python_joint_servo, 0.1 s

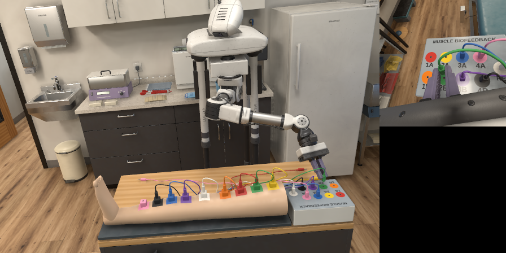R joints 23 99 -98 100 -128 63 78, 856 277 990, 70 20 -68, 25 -97 -2, 11. Torso joints 665. Base. Camera 1872 -174 1712, -91 -4 -42, 0 100 -9
arm.servo_j([0.395, 1.726, -1.706, 1.751, -2.239, 1.094, 1.357])
arm.gripper.move(0.011)
torso.move(0.665)
base.move(0.000, 0.000, 0.000)

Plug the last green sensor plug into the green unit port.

arm.servo_j([0.390, 1.717, -1.718, 1.768, -2.270, 1.105, 1.382])
arm.gripper.move(0.000)
